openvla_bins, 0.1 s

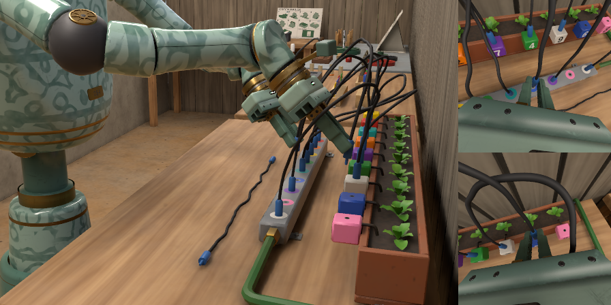R 186 -15 903, 64 77 -7, -36 22 -91, 12. L 136 -27 1169, 52 82 -23, -71 27 -66, 12. Base. Camera 439, 0 -96 -29

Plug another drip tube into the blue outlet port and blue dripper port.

130 136 131 128 136 123 0 128 136 129 122 125 125 1 128 128 128
